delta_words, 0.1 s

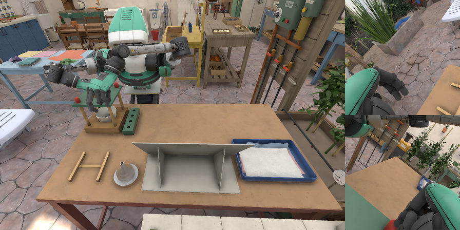R -363 443 706, 29 95 13, 94 -30 14, 0, tips 21 44 80, 17 47 124, 6 44 75, -10 40 66, -22 38 59. L -295 369 518, -12 98 -18, 50 22 84, 43, tips 15 -18 124, 24 -76 126, 6 -76 126, -10 -40 66, -22 -40 59. Base. Camera 696, -2 63 77, 100 3 0

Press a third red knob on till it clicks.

R down 9 near 1 tipaway 0t500500500i499505501m500500501r500500501l500500500 L down 1 near 1 close 1t500499500i500500500m500500500r500500500l500500500 B500500500
